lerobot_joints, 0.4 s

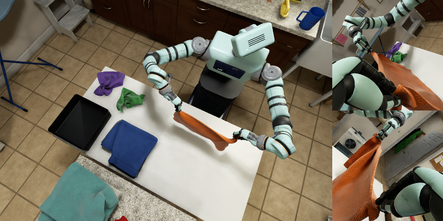R joints 87 64 -29 89 136 -91 4, 567 -156 1130, 15 26 -95, 32 90 30, 0, tips 11 40 104, 19 42 105, 4 40 102. L joints 92 48 -17 66 158 -133 1, 567 164 1131, 3 -24 -97, 14 96 -24, 1, tips 13 -29 104, 18 -42 105, 4 -44 105. Torso joints 158. Base. Camera 923 -51 2014, -34 -16 -93, -45 89 1
{"right_j1.pos": 87.4, "right_j2.pos": 64.0, "right_j3.pos": -28.7, "right_j4.pos": 88.8, "right_j5.pos": 136.3, "right_j6.pos": -90.6, "right_j7.pos": 4.2, "right_grip.pos": 0, "right_thumb_x.pos": 10.9, "right_thumb_y.pos": 39.9, "right_thumb_z.pos": 103.5, "right_index_x.pos": 18.7, "right_index_y.pos": 41.8, "right_index_z.pos": 105.5, "right_middle_x.pos": 3.7, "right_middle_y.pos": 39.6, "right_middle_z.pos": 102.3, "left_j1.pos": 92.1, "left_j2.pos": 47.6, "left_j3.pos": -17.2, "left_j4.pos": 65.8, "left_j5.pos": 158.5, "left_j6.pos": -133.2, "left_j7.pos": 0.7, "left_grip.pos": 1, "left_thumb_x.pos": 13.2, "left_thumb_y.pos": -29.3, "left_thumb_z.pos": 104.4, "left_index_x.pos": 18.1, "left_index_y.pos": -41.9, "left_index_z.pos": 105.4, "left_middle_x.pos": 3.7, "left_middle_y.pos": -43.8, "left_middle_z.pos": 104.5, "t1.pos": 157.6, "forward.pos": 0.0, "left.pos": 0.0, "turn_left.pos": 0.0}

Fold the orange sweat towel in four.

{"right_j1.pos": 90.0, "right_j2.pos": 58.6, "right_j3.pos": -29.8, "right_j4.pos": 81.0, "right_j5.pos": 127.4, "right_j6.pos": -89.8, "right_j7.pos": -3.2, "right_grip.pos": 0, "right_thumb_x.pos": 18.3, "right_thumb_y.pos": 73.5, "right_thumb_z.pos": 80.3, "right_index_x.pos": 14.3, "right_index_y.pos": 15.7, "right_index_z.pos": 90.0, "right_middle_x.pos": 4.6, "right_middle_y.pos": 30.5, "right_middle_z.pos": 98.4, "left_j1.pos": 93.8, "left_j2.pos": 43.0, "left_j3.pos": -12.7, "left_j4.pos": 60.7, "left_j5.pos": 140.2, "left_j6.pos": -128.8, "left_j7.pos": -9.4, "left_grip.pos": 0, "left_thumb_x.pos": 18.2, "left_thumb_y.pos": -67.9, "left_thumb_z.pos": 81.4, "left_index_x.pos": 14.4, "left_index_y.pos": -15.4, "left_index_z.pos": 89.2, "left_middle_x.pos": 4.3, "left_middle_y.pos": -32.7, "left_middle_z.pos": 98.2, "t1.pos": 157.6, "forward.pos": 0.2, "left.pos": 0.0, "turn_left.pos": 0.0}
